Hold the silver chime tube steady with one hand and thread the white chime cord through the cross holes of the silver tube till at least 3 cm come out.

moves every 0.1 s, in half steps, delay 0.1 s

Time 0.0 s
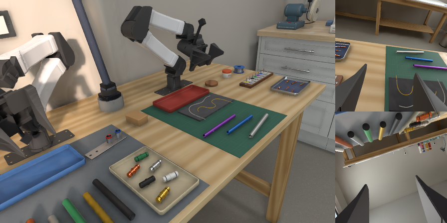C527 R428572356582527449555487582075 L550562480560528425422500438075

hold
R506502505503500500500 L505502497508506497500
R509502508504498501500 L511504491520516489500
L514504491523518486500
R503500503503500500500 L510500495516512490500
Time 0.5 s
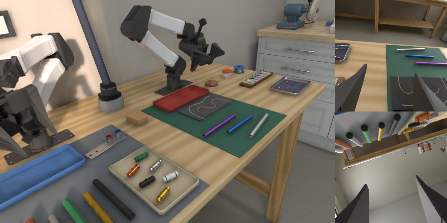C527 R429573357582529450555486582075 L551562478556532423418510444075

hold
hold
R504498498 L504500498503504500500
R521496491510498501500 L508502494514512493500
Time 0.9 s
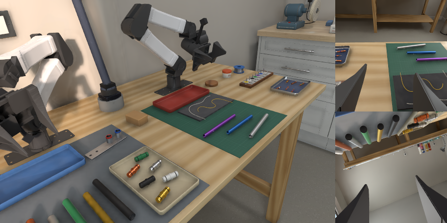C527 R430573357582529450555485582075 L551562478555533423417512446075

R543492481521494500500 L515504486527520484500
R576488471537490500500 L524508478546536471500
R598486466546490502497 L533512471561548460496
R611492485549490508500 L540514469566558454500
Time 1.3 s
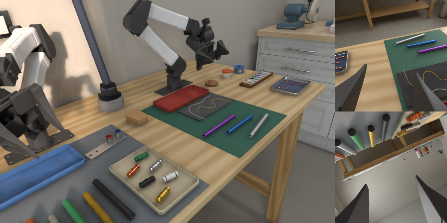C527 R440571353584537461550470581072 L554564475545544423412534468073

R612502515546492511500 L543516469566564451497
R610512550544492517500 L545518470563566454500
R606516576538492517500 L545518470562570450500
R601516591535494520500 L543514471559574451500
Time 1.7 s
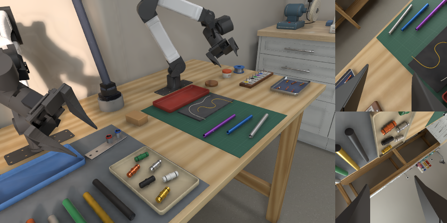C527 R458573360582553478550453573072 L561567469531562428423560520070

R599522597534494522497 L543512471556576451497
R596524600532494525500 L542512470553578454500
R593528600527496526500 L541514472552580455500
R595528601525496529500 L539516470550584458500
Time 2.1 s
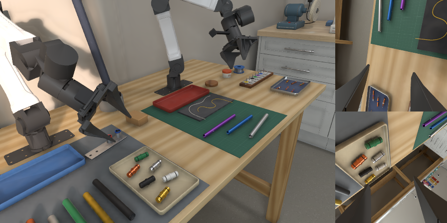C527 R475577377574566493554447565069 L568569465520577439462563568067

R598528604522496530500 L538518469548584460497
R600528605518496531500 L536516471547586461500
R598530604513496530497 L535514472546588463500
R595530601509496532500 L536512473544588464500
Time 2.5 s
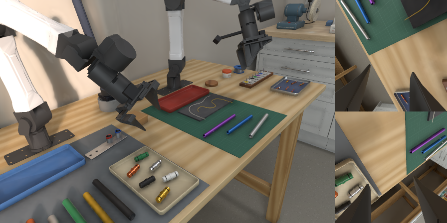C527 R492581394562578502562450561066 L574571460513588455516543589064

R593532597505496531500 L538512472544590464497
R592532598501496530500 L539512473543592466500
R589530599498496530500 L539514473540592469500
R588530600494496529500 L542514473541592472500
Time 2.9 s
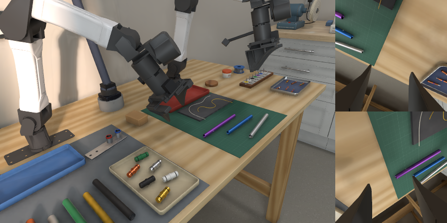C527 R508585410548588505568460561066 L581573455512595472567513573061

R583530596492496527497 L542514470542594473497
R571526583492496522500 L542512470542594473500
R554522566493498518497 L540512469542594476500
R531516543494498510500 L541512472544594477500
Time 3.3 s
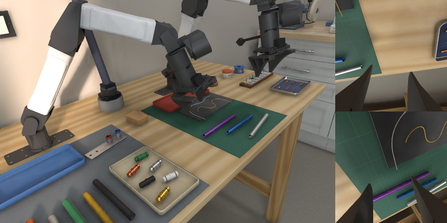C527 R522589424536593501571471564063 L588576451517598488596487526058

L542512470544594477500
L541510472544594480500
L541508472543592481497
L535508475539578483500
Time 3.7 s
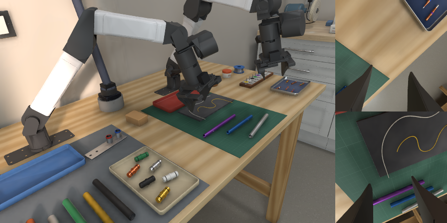C527 R523590427535594500571474565063 L595577446526596502591476467055

L527508478530560487500
L515508486519536493500
hold
hold
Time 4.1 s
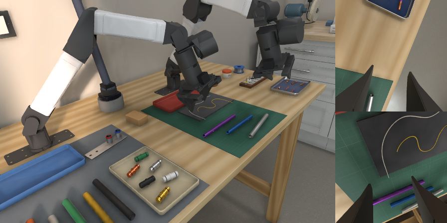C527 R523590427535594500571474565063 L599578443533594506577477441055

L500506500503502500500
hold
hold
R509510492499500502488
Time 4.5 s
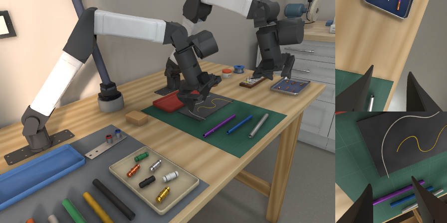C527 R523590427535594500571474565063 L599578444533594507577477441055

R516518485500498503461
R525528477500496503500
R532534467500494500480
R530538468
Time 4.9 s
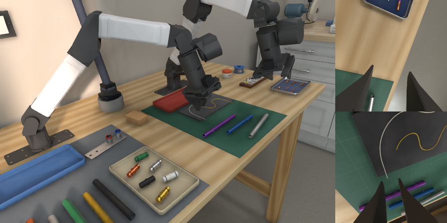C527 R527593424534594501570474567018 L599578444533594507577477441055

R523540477
R512540489500498500500
R507540495
R501536498
